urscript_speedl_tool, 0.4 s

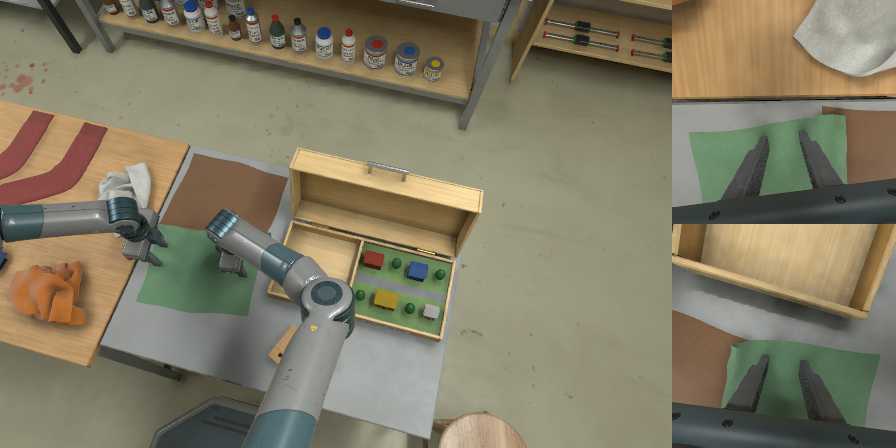R -251 1251 425, 0 100 1, -13 1 -99, 45. L -491 1252 457, 0 100 0, 13 0 99, 46. Base. Camera 1265, 0 92 40, 100 0 0

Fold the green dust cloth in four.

speedl(in_tool([-0.002, -0.001, -0.001, 0.00, 0.00, 0.00]), a=5) # right
rq_move(185) # right
speedl(in_tool([0.000, 0.000, -0.002, -0.01, 0.00, 0.00]), a=5) # left
rq_move(184) # left
set_base([0.000, 0.000, 0.000])
